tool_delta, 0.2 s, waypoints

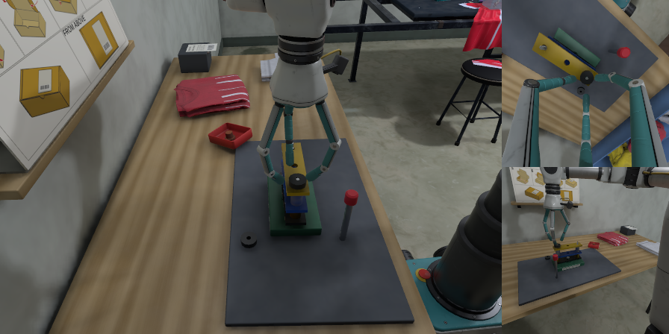R 58 379 439, -1 100 0, 9 0 -100, 43, tips 0 -27 199, 26 13 199, -23 15 199. Camera 542, -2 64 77, 100 4 0

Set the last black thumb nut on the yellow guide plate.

R451516494500500447496t500502500i497499500m500498500
